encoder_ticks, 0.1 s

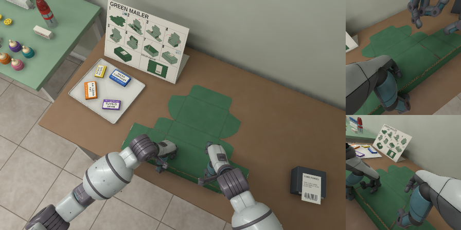R joints 44 45 -51 107 43 -57 37, 653 -124 125, -3 20 -98, 95 30 3, 37, tips 22 19 142, 23 97 144, 8 54 93. L joints 29 17 -31 96 29 -83 25, 606 36 22, -34 -14 -93, -93 23 30, 36, tips 22 -18 142, 23 -96 144, 9 -54 93. Torso joints 562. Base. Camera 340 -93 1260, 37 14 -92, 37 -93 0
2548,2555,1468,3263,2533,1399,2467,37,22,19,142,23,97,144,8,54,93,2382,2243,1698,3144,2379,1104,2329,36,22,-18,142,23,-96,144,9,-54,93,562,0,0,2048

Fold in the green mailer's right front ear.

2518,2612,1464,3295,2576,1521,2355,36,22,19,142,23,97,144,8,54,93,2382,2240,1696,3123,2385,1102,2325,40,22,-19,142,21,-107,147,9,-54,93,561,0,0,2048
